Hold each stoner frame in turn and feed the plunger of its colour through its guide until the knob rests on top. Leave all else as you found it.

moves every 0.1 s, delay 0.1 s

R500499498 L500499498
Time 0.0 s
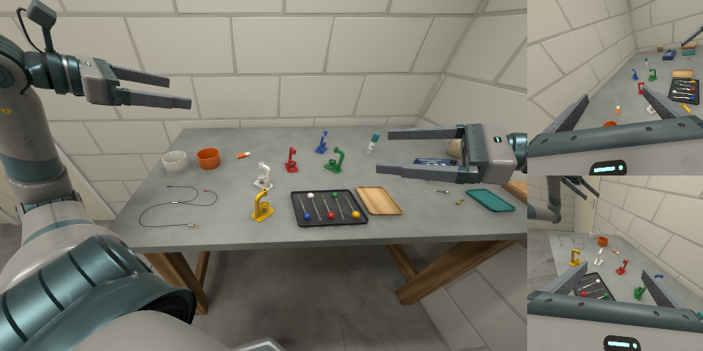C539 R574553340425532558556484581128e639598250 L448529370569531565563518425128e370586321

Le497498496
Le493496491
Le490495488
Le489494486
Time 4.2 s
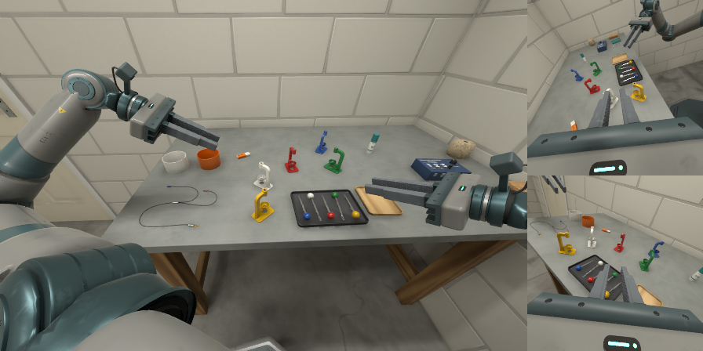C539 R572578335446543572578494562027e640610237 L473558353586551506497516401022e359572307

R499524494495510499500 L521525483498521506500
R500522495495511499500 L521525484498521507500
R500521495494511499500 L521525483498521507500
R500519496494511499500 L521524484497521507500
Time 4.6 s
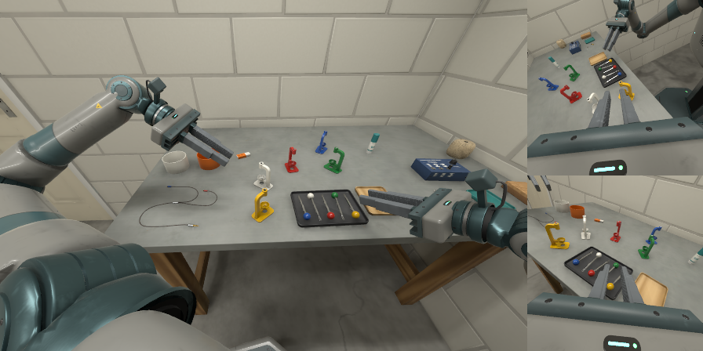C539 R572587333456548576586496551027e639614234 L481567348580557482470511405022e362565315

R500518497494511499500 L519524484497521506500
R500516498495511499500 L517522486497521506500
R500514498495511500500 L515519487498521506500
R500512498496509500500 L513517488498518506500
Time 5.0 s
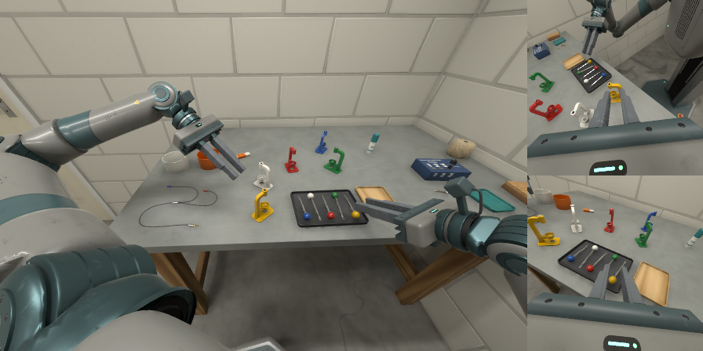C539 R572593333467554578592499539027e636616236 L487576343568562460446505416022e369554326

R501510498497507500500 L511514490499514505500e524471524
R501507498498504499500 L507509493499509503500
L503503496500504501500
hold
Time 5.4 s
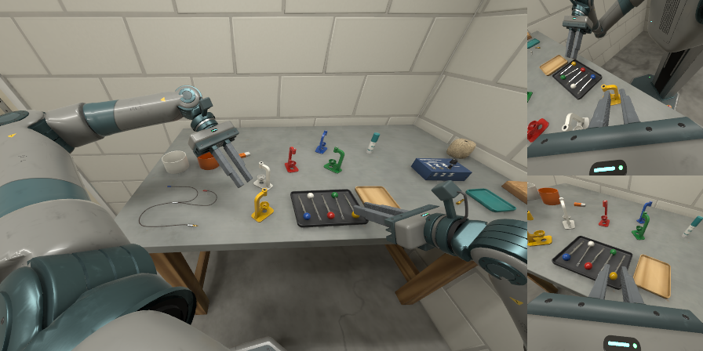C539 R572597332474557578595500532027e634617238 L490580340557564448433500426022e377544335

hold
L500499499
hold
hold
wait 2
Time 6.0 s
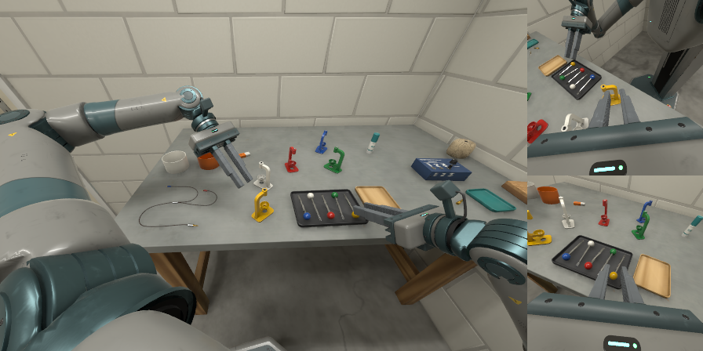C539 R572597332474557578595500532027e634617238 L491580340557564448433500426022e377543336

R500498498 L500498498
hold
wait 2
R500505500 L504508495
R499510502 L508517491
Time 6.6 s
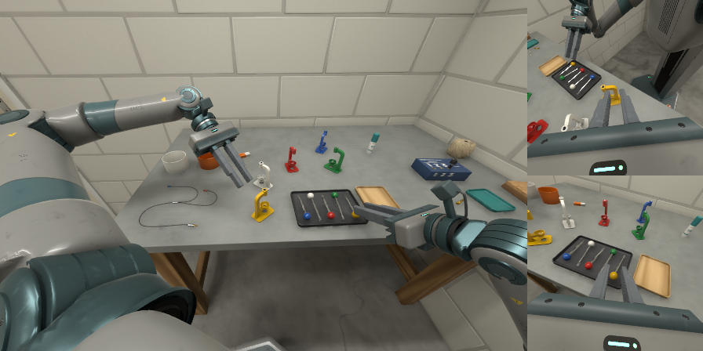C539 R572596332474557578595500532027e634617238 L491580340557564448433500426022e377543335

R499514503 L513527487
R499514504 L515531485
R499513503 L516530484
R499511503 L515524485e509494508
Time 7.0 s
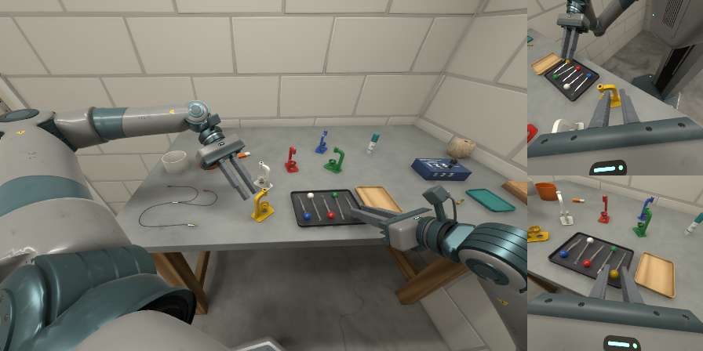C539 R571601334474557578595500532027e633620237 L495590335556564448432500426022e378543337

R499508502 L512517488e508492507
R500505501 L509510491e506491505
R500503499 L505505495
hold
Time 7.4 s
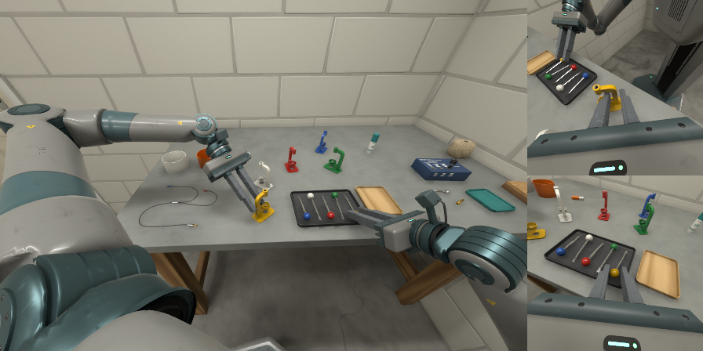C539 R571605335474557578595500532027e631622235 L499596332557564448432500426022e381541339

hold
R500499499500500500474 L500499499500500500478
hold
hold
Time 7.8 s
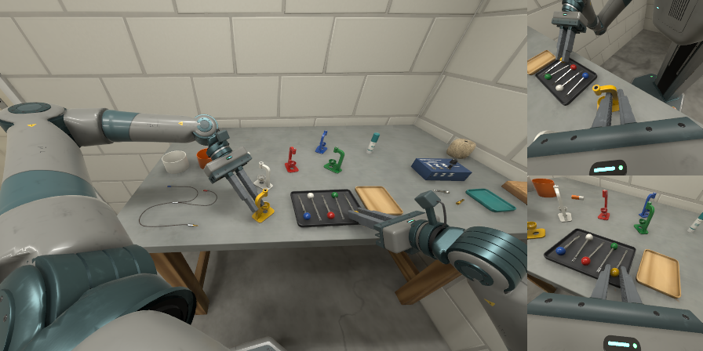C539 R571605335474557578595500532020e631622235 L499597332557564448433500426011e381541340

hold
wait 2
R500488499498501501500 L501492499
R499477499496501503500 L502485500501500500500
R497465500490502505500 L509481506505499501500
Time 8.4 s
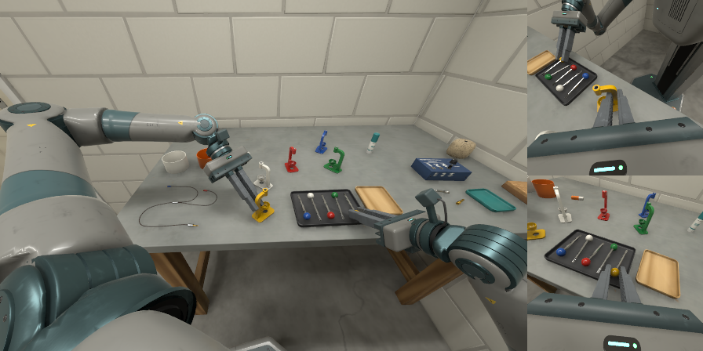C539 R571603335474558577595501531020e631622236 L499595332557564448433500426011e381541340

R493460500485502507500 L517481513509499502500
R486456501482502509500e500448557 L526483519512498503500
R481456502481502509500e504437552 L531485524513498503500
R478456503481503509500e507428545 L533487525514498503500
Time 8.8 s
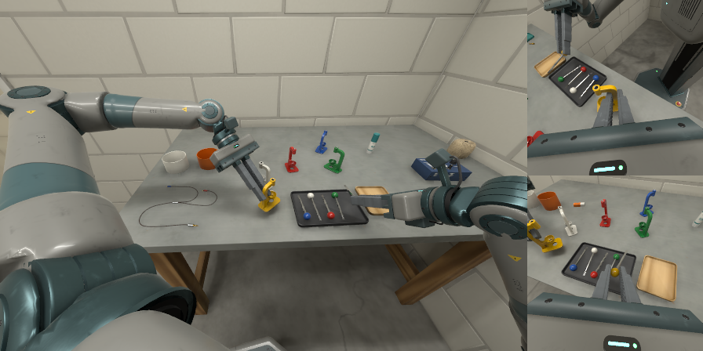C539 R568589335470568567595515528020e632608252 L506589337555571456433506426011e386533342

R476456503481503509500e508423537 L533489526514498503500
R475457503481503510500e502428532 L533489525515498503500
R474457503481503510500e496433529 L532490525514498503500
R474457504481503510500e490440527 L529490522515498503500
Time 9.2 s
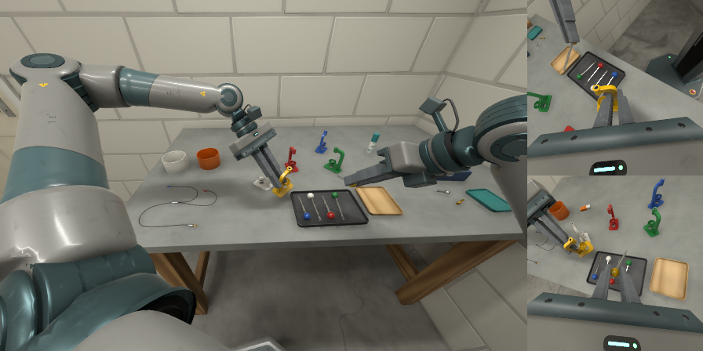C539 R559574337464579550593531519020e634582266 L517586346553580470434515426011e398520347

R473457504482503510500e485446526 L525492520514498503500
R473458505482503510500e484447522 L520493515513498502500
R473459505482503509500e480451521 L516494512511498502500e515486501
R472459506482503509500e475457522 L510495507e513489501
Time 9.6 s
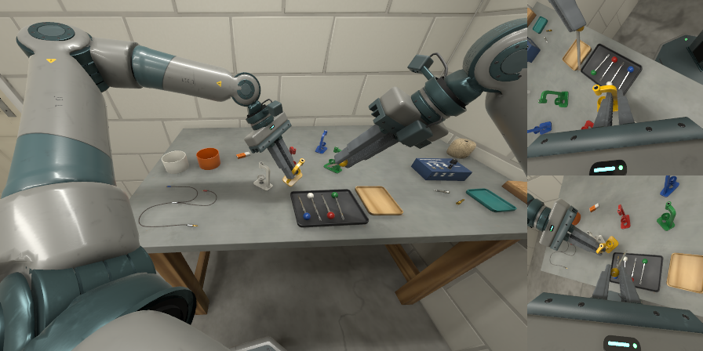C539 R549560339456584532589545506020e629561276 L526584354550585484435525428011e409509348

R472462507482503510500e473460521
R473469509482503510500e475465517
R476479511482503509500e476475515
R483494511486502507500
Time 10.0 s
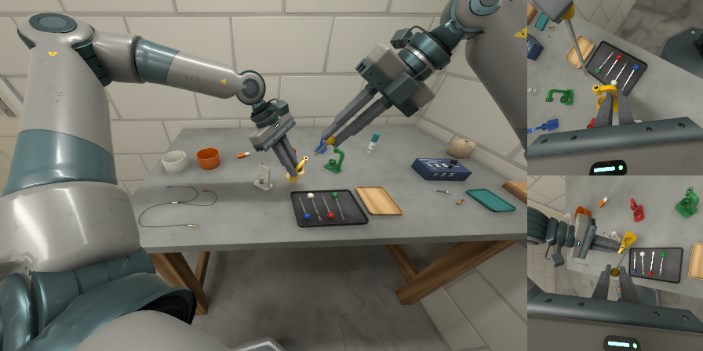C539 R539547342447584514583554491020e621545283 L528583355549586488436527428011e412506348

R490506510491502505500
R496509506496501503500
hold
hold
